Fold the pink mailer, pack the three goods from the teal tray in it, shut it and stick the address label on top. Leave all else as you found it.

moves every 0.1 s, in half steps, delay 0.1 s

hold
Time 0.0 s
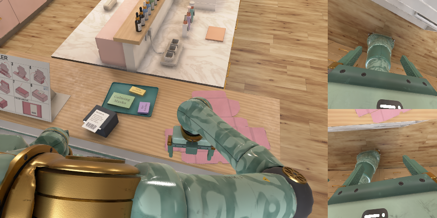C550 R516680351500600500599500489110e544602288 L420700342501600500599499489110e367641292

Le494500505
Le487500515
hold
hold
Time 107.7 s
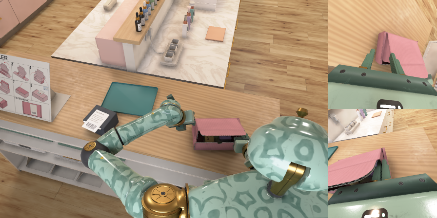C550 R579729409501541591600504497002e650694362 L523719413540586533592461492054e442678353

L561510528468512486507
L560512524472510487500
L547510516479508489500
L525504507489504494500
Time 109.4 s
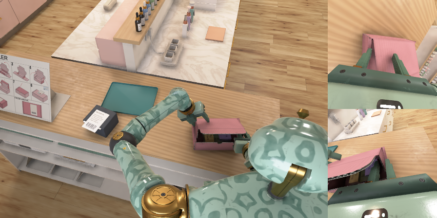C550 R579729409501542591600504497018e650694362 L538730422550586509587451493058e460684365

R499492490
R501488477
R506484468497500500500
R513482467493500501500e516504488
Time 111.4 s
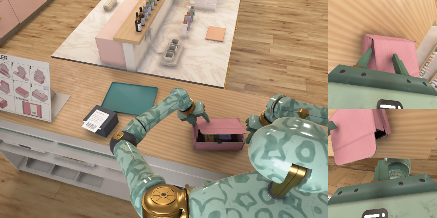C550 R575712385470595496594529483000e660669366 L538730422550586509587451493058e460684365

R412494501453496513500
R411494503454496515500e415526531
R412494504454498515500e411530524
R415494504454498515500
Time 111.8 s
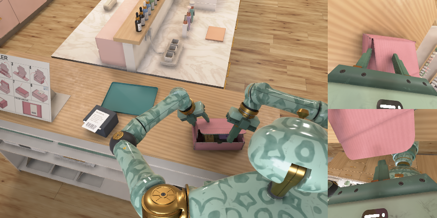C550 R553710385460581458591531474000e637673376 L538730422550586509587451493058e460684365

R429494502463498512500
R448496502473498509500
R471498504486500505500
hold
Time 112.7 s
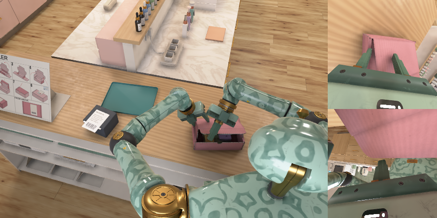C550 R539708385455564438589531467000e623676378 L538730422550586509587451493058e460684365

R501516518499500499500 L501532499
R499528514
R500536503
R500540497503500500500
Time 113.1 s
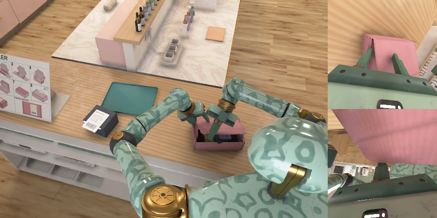C550 R539713387455563437589531467000e621678377 L538730422549586509587451494058e461684365

R501542501508500500500
R501540510513500499500
R501538518517500498500
R502534526523500498500 L501530499497500494500
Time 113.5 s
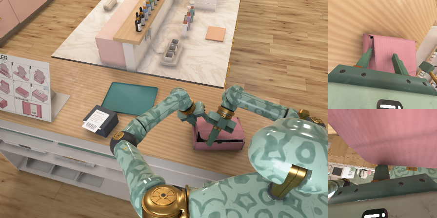C550 R539720385455568441590533470000e623682376 L538730422549587510587452493058e461684365

R501532531528502499500 L502530496495502491500
R500528535535502500500 L503530492495502488500
R498526537541502501500 L500530492496500490500
R500522538548502499500 L500532492495500491500
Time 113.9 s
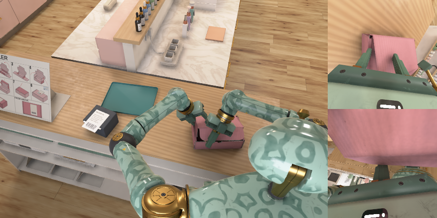C550 R539726389456578455590537477000e625683375 L538730423553584510585448493060e460685364

R501518540551502500500 L500532492495502494500
R501516537551500500500
R503510536550500501500 L502534490497502500500
R502502538548500499500
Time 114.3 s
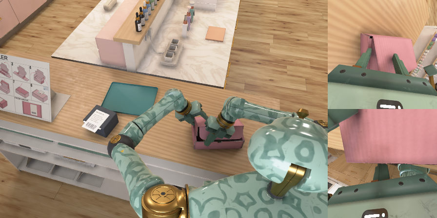C550 R539731395456589486590543491000e630684374 L537730423557581510582443493060e458686363

R502498541545502499500
R503494530528502501500
R501496513 L503534492
R500498506
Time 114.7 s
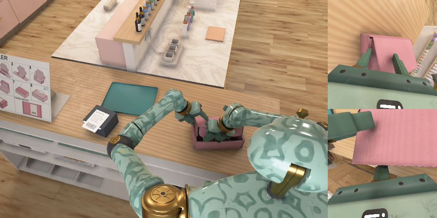C550 R539731401456589512590543504000e633685373 L537730423558581510582443493059e458686363

hold
R500498506503500500500
R501496513513498499500 L506534492495502513500
R501494518521498500500 L508536490495502524500
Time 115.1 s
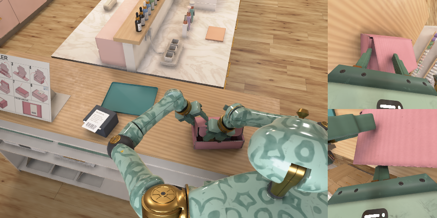C550 R539731402457589514590543506000e633685373 L537730423557582510583444493058e458686363

R502496511521498500500 L508534490496500528500
R501500499517500501500 L506534492497500527500
R500502494514500501500 L506530492496500525500
R502502493514500501500 L506528492496500522500
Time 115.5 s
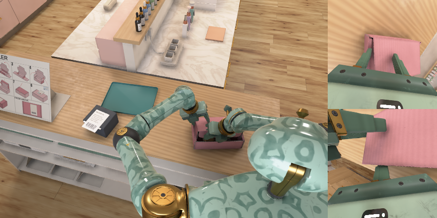C550 R539731402456586527590542513000e635686372 L538731423536593510593465493060e465681368

R502500493 L506528492496500522500
R502496493 L505526490496500520500
R515478492497502497500 L503524492495500513500
R529460493492502494500
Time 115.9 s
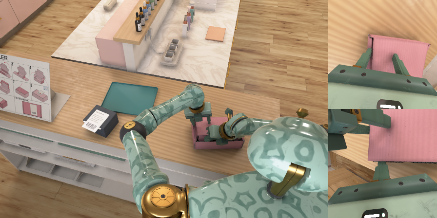C550 R540730400456585530590541515000e635687372 L539733423523597510597477493060e469678371

R538462503490502492500
R542474516489502491500
R543484529488502490500
R539494537486502491500
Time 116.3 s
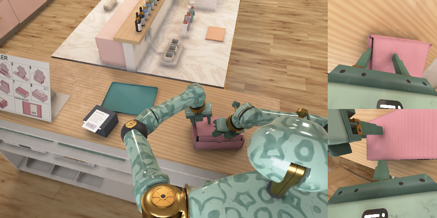C550 R548722402462589524593537510000e640680373 L539733423522597509597478493060e470678372

R528516528492502494500
R516534515496502496500
R505542506
R501544501500500500500
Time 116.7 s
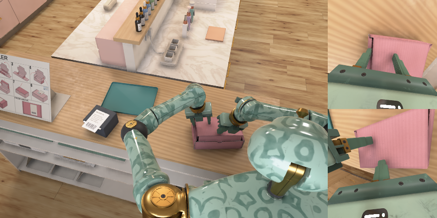C550 R553727407466592519594533507000e641678373 L539733423522597509597478493060e470678372

R501540501 L502518493
R501530501
R500516500
hold
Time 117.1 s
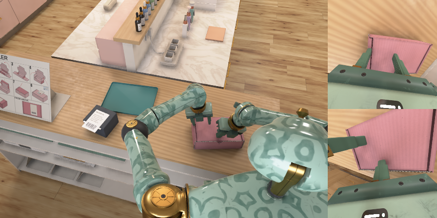C550 R554734407466592519594533507000e641683372 L539733423521597509598479493060e471677372

hold
R500480500 L502494493
R501460501 L502468493
R511450506499498499500 L493444495500498497500
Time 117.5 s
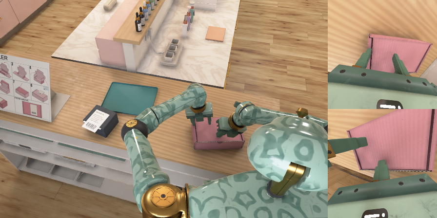C550 R554731407466592519594533507000e641683372 L539731422522597508598479493061e470677372

R528452513497496500500 L485440495502496496500
R553464525494494500500 L475456496508488488500
R577476538494492497500 L466476496517478480500
R590478545493492498500 L449490495522468474500
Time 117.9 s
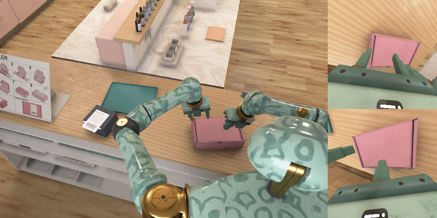C550 R563722412466593516594533509000e646676372 L535721422527595515596473499061e464672370

R594478547492490497500 L434494493524464470500
R597478547492490497500 L427496491526462469500
R597478547492490497500 L425496489527460467500
R593478545493492495500 L424496491527462467500
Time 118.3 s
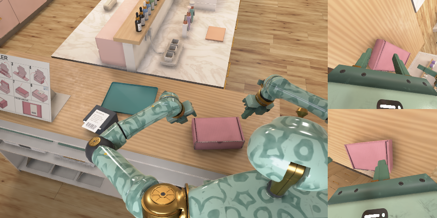C550 R587717424467594507594532515000e656671368 L518719420541579545582447520061e439679350

R583482541493492495500 L424494491528462469500
R564486531494494497500 L421494491528462469500
R543490520496496498500 L421494491527462467500
R522496510 L421494491527462467500
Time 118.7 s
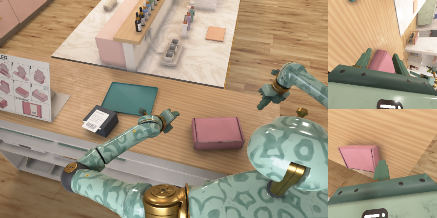C550 R601713431468595501593531518000e657668368 L501718418540557571559424527061e426680328

L420494489528462469500
L418494488528462469500
L421494488528462469500e495522429
L428494490527462470500e509548430
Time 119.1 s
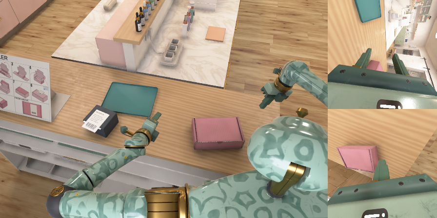C550 R602713431468595501593531518000e657668368 L485716416530535589535409524061e423682315

R500500500 L433494488526464469500e532588417
L426496484526462469500e564622401
L419498479527460470503e597636398
L419504474520480477500e579590412
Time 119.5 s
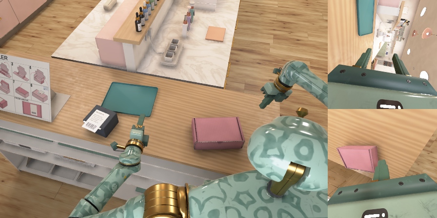C550 R602713431468595501593531518000e657668368 L470714413511512599507401512061e429697297

L426510470509510486507e531520434
L432512464503534494500e488468454
L437512457501550499505e460438477
L443512452501554499500e452428501
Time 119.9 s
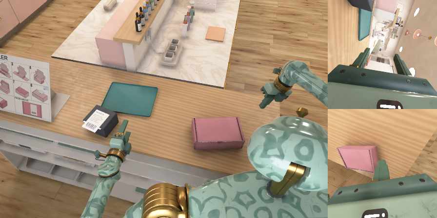C550 R602713431468595501593531518000e657668368 L453717404530505595500400506074e433700281

L446508449501556499504e455434519
L449508449500554500500
L451512452500550500500
L458508460500542500500
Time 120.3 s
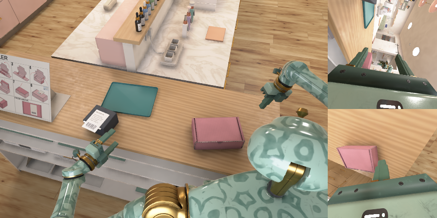C550 R602713431469595501593531518000e657668368 L443718394562505579501400505078e426690285

L469506472500530500500
L482504484500516500500
L495500494500504500503
hold
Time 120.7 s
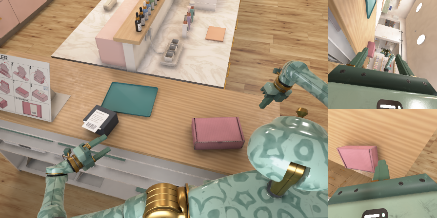C550 R602713431469595501593531518000e657668368 L437719389575504565502400504078e423685294

hold
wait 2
B500501499
B499507497
B498516493
